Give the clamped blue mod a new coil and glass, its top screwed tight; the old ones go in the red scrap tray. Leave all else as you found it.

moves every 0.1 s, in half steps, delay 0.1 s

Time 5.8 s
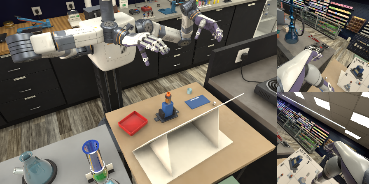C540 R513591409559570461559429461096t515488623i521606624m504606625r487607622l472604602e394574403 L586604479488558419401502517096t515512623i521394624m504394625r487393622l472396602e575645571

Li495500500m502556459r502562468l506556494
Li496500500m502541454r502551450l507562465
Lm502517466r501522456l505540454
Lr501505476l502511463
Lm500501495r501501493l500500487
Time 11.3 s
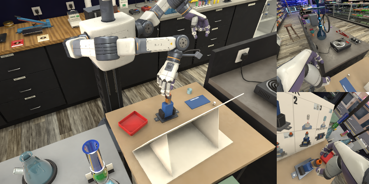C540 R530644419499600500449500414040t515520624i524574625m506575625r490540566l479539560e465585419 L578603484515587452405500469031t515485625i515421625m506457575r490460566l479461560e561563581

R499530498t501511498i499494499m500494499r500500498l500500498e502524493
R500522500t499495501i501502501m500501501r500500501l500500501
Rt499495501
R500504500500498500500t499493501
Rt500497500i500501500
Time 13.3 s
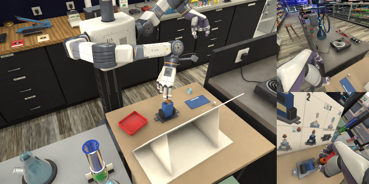C540 R530649419500600499470499404022t515529624i524565625m507566624r490540561l479540555e463590414 L578603484515587452405500469031t515485625i515421625m506457575r490460566l479461560e561563581

R500500497500402500500l500500498
R499500498500394500500r500501497l500500498e417492452
R499500498500392500500l500501498
R500500497500392500500
R500500497500392500500e414518461
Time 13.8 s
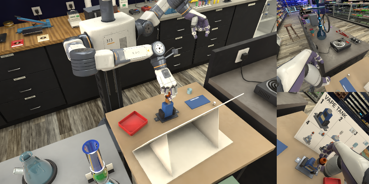C540 R530649419500600499556500417021t515529624i523565625m506565624r491541557l479540552e445590403 L578603484515587452405500469031t515485625i515421625m506457575r490460566l479461560e561563581

R500500497502396499500r499501499l500501499
R502500499502402499500
R502500499502408499500
R502500499500412500500t503528489m500488495r500502499
R502500499500412500500
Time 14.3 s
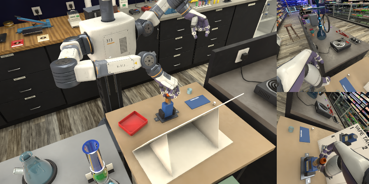C540 R530649419500600499600500492021t516529624i523565625m506565624r490541556l478541551e428597396 L577603484515587452405500469031t515485625i515421625m506457575r490460566l479461560e561563581

R503500497503412500500
R503500497503414500500
R503500500501408502500
R503500500501398502500t501528489
R503500500501392502500
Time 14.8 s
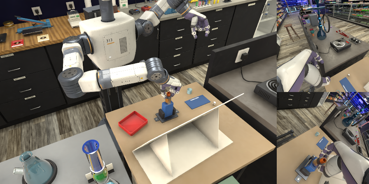C540 R530649419500600499575501566021t517529624i523565625m506565624r490543556l478541551e432609396 L577603484516587452405500469031t515485625i515421625m506457575r490460566l479461560e561563581

R503500500501390502500
R501500502503422500500t500527490
R501500502501464502500
hold
hold
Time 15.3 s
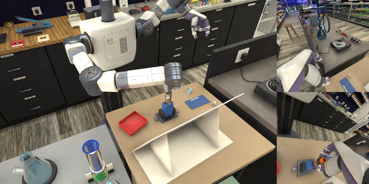C540 R530649419501600499519500598021t517529624i523565625m506565624r490543556l478541551e450613403 L578603484515587452405500469031t515485625i515421625m506457575r490460566l479461560e561563581

R501500502501500502500
hold
Rt500518494i499491497m500493497
Rt500504499i500498499m500498499
R501500502500502500500t500498500i500502500m500501500
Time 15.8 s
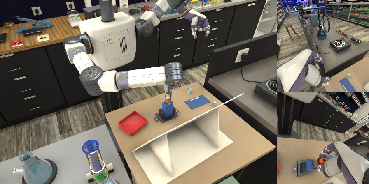C540 R530649419500600500519500598022t516528624i523565625m506565624r490543556l478541551e450613403 L577603484515587452405500469031t515485625i515421625m506457575r490460566l479461560e561563581

R503500500500504500500t500497500i500504500m500504500
R503500500500508500500t500494500i500506500m500507500r500500501l500500501e489494496
R500500500500524500500t499494500i500506500m500507500r500498504l500499503
R500500500500548500500i500503500m500503500r500499503l501497504
R499500498500580500500t499499500r500498507l501498505
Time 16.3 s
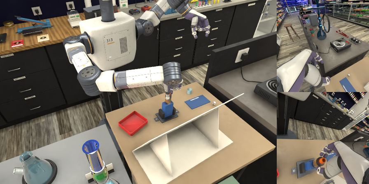C540 R531649419500600500532500595036t516521624i524572625m506573625r490542558l478541552e448612402 L578603484515587452405500469031t515485625i515421625m506457575r490460566l479461560e561563581

R499500498499600498500r500499505l500499503e413486465
R497498500499604498500m500500501r500500504l500500502e418464472
R498498501500598497500r500500502l500500502e435444483 Le502502499
R501498502500592497500r500500502
R501500502502588499500
